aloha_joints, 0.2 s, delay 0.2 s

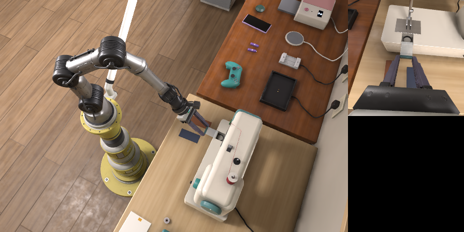R joints -28 -9 62 100 -125 24 -32, 425 140 70, 70 0 -72, 0 -100 0, 34. Camera 524 -312 1145, -20 38 -90, 89 45 -1
[-0.493, -0.148, 1.086, 1.741, -2.183, 0.410, -0.550, 0.42]

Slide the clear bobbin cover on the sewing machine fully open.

[-0.493, -0.155, 1.090, 1.746, -2.185, 0.411, -0.547, 0.60]
